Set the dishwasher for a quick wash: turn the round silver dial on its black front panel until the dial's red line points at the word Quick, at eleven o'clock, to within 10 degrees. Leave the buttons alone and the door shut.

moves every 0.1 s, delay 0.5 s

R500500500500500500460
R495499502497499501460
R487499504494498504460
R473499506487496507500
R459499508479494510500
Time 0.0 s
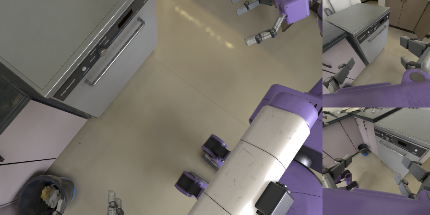C581 R554660334415548477492532595128e648691307 L452661216495550586599491511128e475698119

R451502507475494510460
R450507504473496509460
R451512500472499508467
R452517497472501506500
R455522494472504503500
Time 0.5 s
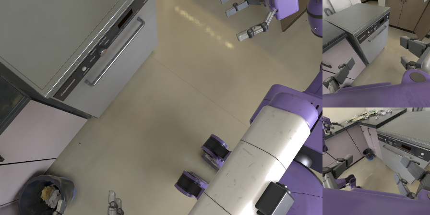C581 R542659336413533463482549586110e641693313 L452661216495550586599491511128e475698119

R458526490472508500500
R460530487473512498500
R462533487475516496500
R465535486479520495500e511513474
R467536485482523494500e517500484
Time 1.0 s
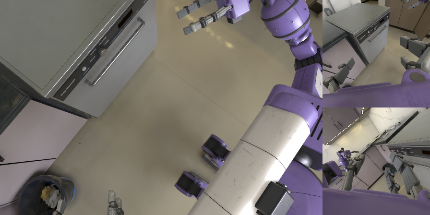C581 R516667336412499452472582550057e627705316 L452661217495551586599491511128e475698118

R475530487487521495500e518488498
R485519491492514497500e514481510
R490512495496510498500e512460532
R490509493497507499500e507434555
R491509491497507499500
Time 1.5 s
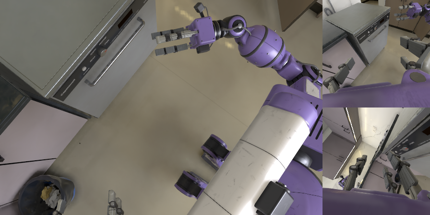C581 R494685329402490485488598516058e629713305 L452661216495551586599491511128e475698119

R493512496497508498500e482437551
R492516500497511497500e479479525
R484522497496517498500e469525507
R474532494495524497500
R466537494495527497500
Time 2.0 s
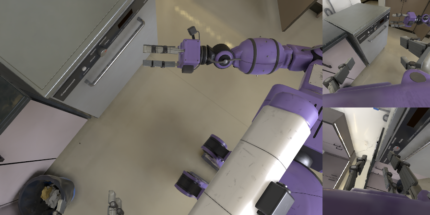C581 R487693324400492505492599508057e632687326 L452661216495550586599491511128e475698119

R463535496496527497500
R464526502498521498500
R466516508499513499500
R475508511499507500500e469512493
R486502509e484501502
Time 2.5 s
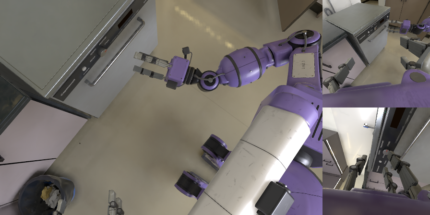C581 R476707323409497542498600502058e611704327 L452661217495551586599491511128e475698119

R494500506e495499503
hold
hold
R500499500
hold
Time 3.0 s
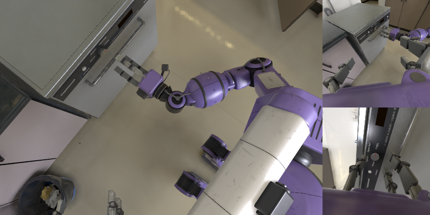C581 R461716327421500562500600500058e589721317 L452661216495551586599491511128e475698118

R493500505
R485500511
R480499515
R479499516
R481499514
R485500511500500500460
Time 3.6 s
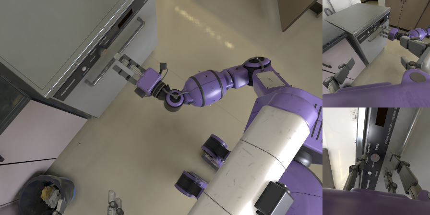C581 R459716328421500561500600500058e587721318 L452661216495550586599491511128e475698119

R490500507500500500460
R495500504500499499460
hold
R499500501500500500460
R499501500500500500490
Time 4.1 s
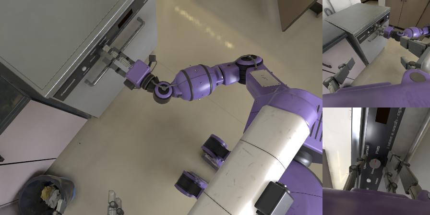C581 R449715336421500562499600500058e579720319 L452661216495550586599491511128e475698119

R499501500500500500490
R500501500500500500490
hold
hold
hold
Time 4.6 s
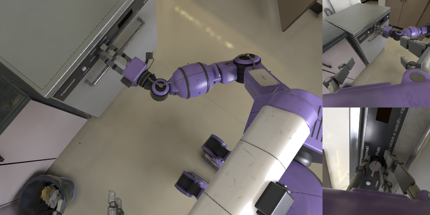C581 R448715337421500561500600500035e578719320 L452661216495550586599491511128e475698119

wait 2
R499500500504500497500e498495505
R499499500510500492500
R498497500518500486500
R498497500525500481500
R497496499528500478500
R497497499529500478500e490479519
R497497498529500478500
R496498498528500478500
R496498497528500478500
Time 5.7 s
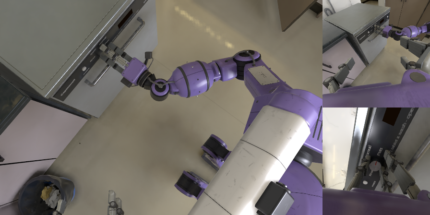C581 R448714337421500561515597520035e576714325 L452661216495550586599491511128e475698119

R496499497528500478500
R496500497528500478500e487482512
R496500497529500477500
R495501497529500477500
R496502497528500478500
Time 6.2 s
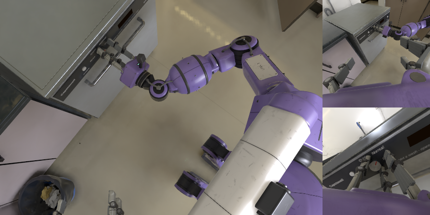C581 R447712336421500562549559564035e571705333 L452661216495550586599491511128e475698119

R496503497528500478500
R496503497527500478500
R497503498520500483500e489487505
R497503499512500490500
R498502500505500495500
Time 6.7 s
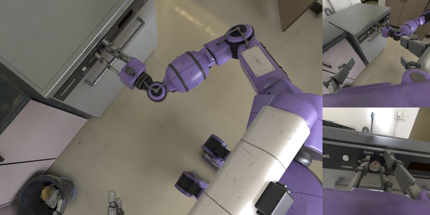C581 R445712334421499561561494579035e565696338 L452661216495550586599491511128e475698119

hold
hold
R499502501500500500516
hold
hold
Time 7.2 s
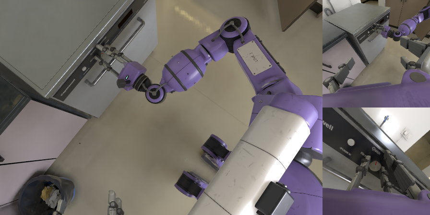C581 R444712333421499561553450568035e561691340 L452661216495550586599491511128e475698119

hold
hold
hold
R501499499500500500540
R506500494500500500540
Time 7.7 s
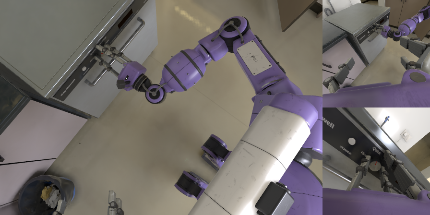C581 R444713333421500561553449568043e561691340 L452661216495550586599491511128e475698119

R514500489500500500540
R524500482500500500540
R531500477500500500533
R535501474
R535501474e514507498
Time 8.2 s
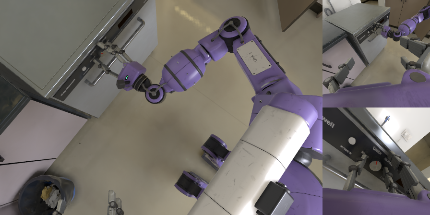C581 R445712332421500561553449568076e561692340 L452661216495550586599491511128e475698119

R530500477
R524499481
R516500487
R509500493
R504501497
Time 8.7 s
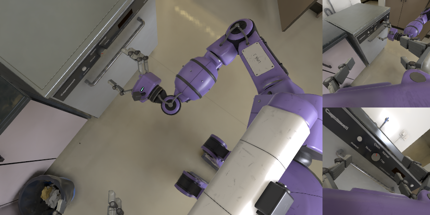C581 R462713319421500561552449568128e569695340 L452661216495550586599491511128e475698119

hold
hold
hold
hold
hold
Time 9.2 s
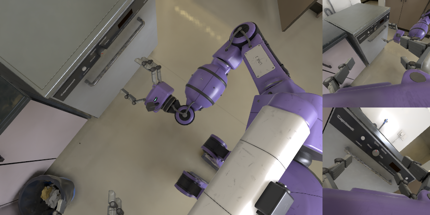C581 R470712313421500561553449568128e572698338 L452661216495550586599491511128e475698119

hold
hold
hold
hold
hold
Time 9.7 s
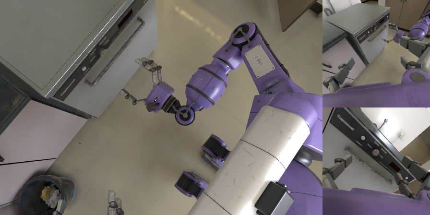C581 R470713313421500561553449568128e572698338 L452661216495550586599491511128e475698119

hold
hold
hold
hold
hold
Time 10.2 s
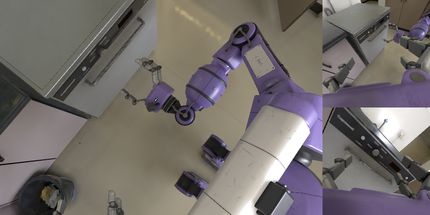C581 R470713313421500561553449568128e572698338 L452661216495550586599491511128e475698119

done
